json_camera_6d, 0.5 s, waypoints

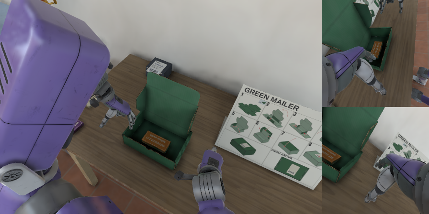R 157 218 707, 1 51 86, 45 -77 45, 96, tips 15 -12 123, 24 104 125, 6 106 125, -10 40 66. L -174 72 767, -30 76 58, -92 -6 -40, 96, tips 15 11 123, 23 -104 125, 7 -104 125, -10 -40 66. Base. Camera 788, 6 -63 -77
{"right": {"position": [0.157, 0.218, 0.707], "rotation": [-0.893, -0.381, 0.239, 0.450, -0.773, 0.448], "gripper": 0.096, "thumb": [0.015, -0.012, 0.123], "index": [0.024, 0.104, 0.125], "middle": [0.006, 0.106, 0.125], "ring": [-0.010, 0.040, 0.066]}, "left": {"position": [-0.174, 0.072, 0.767], "rotation": [0.271, 0.645, -0.714, -0.915, -0.056, -0.399], "gripper": 0.096, "thumb": [0.015, 0.011, 0.123], "index": [0.023, -0.104, 0.125], "middle": [0.007, -0.104, 0.125], "ring": [-0.010, -0.040, 0.066]}, "base": [0.000, 0.000, 0.000]}

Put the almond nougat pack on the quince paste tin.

{"right": {"position": [0.157, 0.217, 0.706], "rotation": [-0.893, -0.380, 0.241, 0.450, -0.773, 0.448], "gripper": 0.096, "thumb": [0.015, -0.012, 0.122], "index": [0.024, 0.106, 0.124], "middle": [0.007, 0.107, 0.126], "ring": [-0.010, 0.040, 0.067]}, "left": {"position": [-0.279, -0.037, 0.907], "rotation": [-0.270, 0.675, -0.687, -0.947, -0.315, 0.063], "gripper": 0.096, "thumb": [0.015, 0.010, 0.124], "index": [0.023, -0.104, 0.126], "middle": [0.006, -0.105, 0.125], "ring": [-0.010, -0.040, 0.066]}, "base": [0.000, 0.000, 0.000]}
